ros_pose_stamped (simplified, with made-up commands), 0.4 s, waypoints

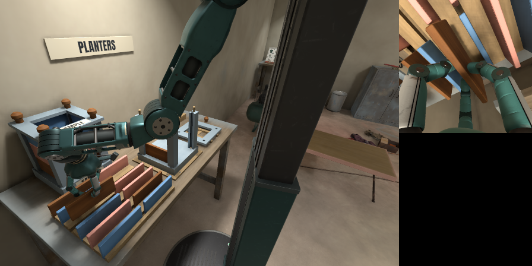R 445 131 886, -1 2 -100, -18 98 3, 23, tips 0 -24 152, 10 6 152, -21 12 154. Base. Camera 17 504 1398, 16 -85 -50, -98 -22 6
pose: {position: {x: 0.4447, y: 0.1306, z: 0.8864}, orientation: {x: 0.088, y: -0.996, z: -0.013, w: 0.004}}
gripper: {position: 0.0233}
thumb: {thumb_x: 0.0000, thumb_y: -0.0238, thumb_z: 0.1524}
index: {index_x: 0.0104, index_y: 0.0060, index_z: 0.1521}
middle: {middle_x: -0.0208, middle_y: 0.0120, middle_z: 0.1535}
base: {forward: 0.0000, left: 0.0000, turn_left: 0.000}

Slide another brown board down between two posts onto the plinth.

pose: {position: {x: 0.4088, y: -0.0036, z: 0.9670}, orientation: {x: 0.077, y: -0.997, z: -0.010, w: 0.011}}
gripper: {position: 0.0085}
thumb: {thumb_x: 0.0000, thumb_y: -0.0210, thumb_z: 0.1519}
index: {index_x: -0.0016, index_y: -0.0009, index_z: 0.1454}
middle: {middle_x: -0.0169, middle_y: 0.0098, middle_z: 0.1524}
